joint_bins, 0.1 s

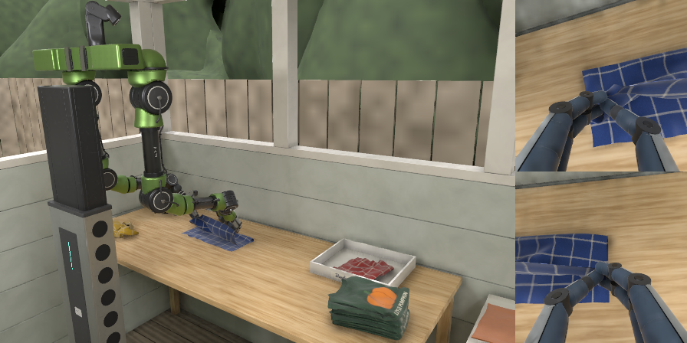R joints 13 -8 89 51 -68 50, 518 -220 898, 56 0 -83, 0 -100 0, 0, tips 0 -5 146, 12 1 147, -12 3 148. L joints -10 1 80 39 -62 56, 555 93 885, 56 0 -83, -27 -94 -19, 0, tips 0 7 145, 12 -1 145, -12 -3 147. Torso joints 806. Base. Camera -909 -1473 1659, 76 60 -25, 61 -79 -2

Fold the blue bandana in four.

129 127 122 131 132 121 0 128 128 128 128 128 128 128 128 128 128 127 123 130 132 124 0 128 128 128 128 128 128 128 128 128 128 128 128 128
